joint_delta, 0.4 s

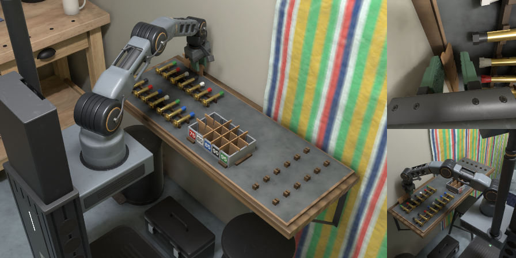R joints -20 63 52 -3 58 -68, 666 207 69, 14 0 -99, -99 1 -14, 29. Torso joints 541. Base. Camera -535 -1077 1216, 51 56 -65, 74 -67 1

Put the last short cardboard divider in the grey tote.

R499497506496495503473 B500500500
